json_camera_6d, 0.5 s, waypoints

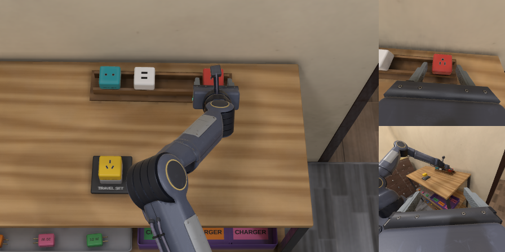R 514 275 1220, -72 -50 48, 69 -58 43, 110. L 62 -111 1628, -2 -43 90, 100 2 4, 72. Base. Camera 2265, 4 -41 -91
{"right": {"position": [0.514, 0.275, 1.220], "rotation": [-0.063, -0.641, -0.765, 0.687, -0.584, 0.433], "gripper": 0.110}, "left": {"position": [0.062, -0.111, 1.628], "rotation": [0.036, -0.904, -0.426, 0.999, 0.022, 0.037], "gripper": 0.072}, "base": [0.000, 0.000, 0.000]}

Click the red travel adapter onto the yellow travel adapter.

{"right": {"position": [0.514, 0.276, 1.220], "rotation": [-0.063, -0.639, -0.766, 0.686, -0.585, 0.432], "gripper": 0.110}, "left": {"position": [0.062, -0.126, 1.659], "rotation": [0.035, -0.905, -0.425, 0.999, 0.022, 0.036], "gripper": 0.072}, "base": [0.000, 0.000, -0.001]}
